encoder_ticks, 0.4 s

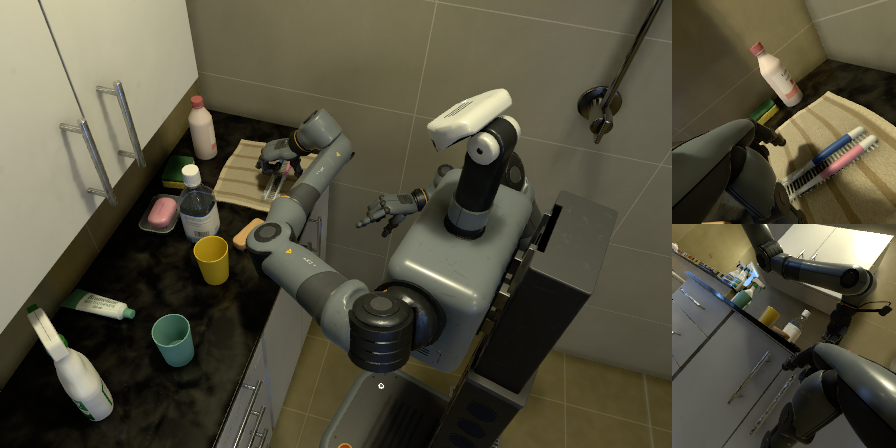R joints -41 13 24 122 107 -70 -86, 322 -285 761, 47 48 -74, 52 53 67, 71, tips 17 -13 122, 29 105 124, 6 44 75, -13 40 66. L joints 78 0 -73 72 35 -96 102, 568 -198 913, 4 -1 -100, -95 -29 -4, 70, tips 17 12 122, 29 -105 124, 6 -44 76, -13 -40 67. Torso joints 603. Base. Camera -31 628 1893, 30 -58 -76, -86 -50 5
1583,2191,2325,3440,3265,1252,1064,71,17,-13,122,29,105,124,6,44,75,-13,40,66,2935,2046,1214,2872,2445,956,3208,70,17,12,122,29,-105,124,6,-44,76,-13,-40,67,603,0,0,2048

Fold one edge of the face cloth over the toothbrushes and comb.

1597,2221,2317,3488,3216,1290,1152,53,17,2,124,28,94,125,6,44,75,-13,40,66,2936,2057,1224,2891,2451,950,3194,55,17,1,124,28,-92,125,6,-44,75,-13,-41,66,603,0,0,2048
